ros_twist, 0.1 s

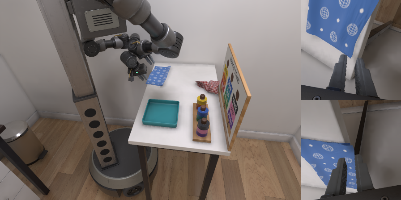R 253 56 823, 45 23 -86, -81 50 -29, 15. L 380 239 823, 49 -13 -86, -74 46 -49, 15. Base. Camera -34 -901 1451, 24 73 -63, 93 -36 -6

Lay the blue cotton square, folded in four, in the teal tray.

right_twist: {linear: {x: 0.024, y: 0.003, z: 0.011}, angular: {x: -0.06, y: 0.12, z: 0.17}}
right_gripper: {position: 0.018}
left_twist: {linear: {x: 0.000, y: 0.000, z: 0.000}, angular: {x: 0.00, y: 0.00, z: 0.00}}
left_gripper: {position: 0.015}
cmd_vel: {linear: {x: 0.000, y: 0.000}, angular: {z: 0.00}}
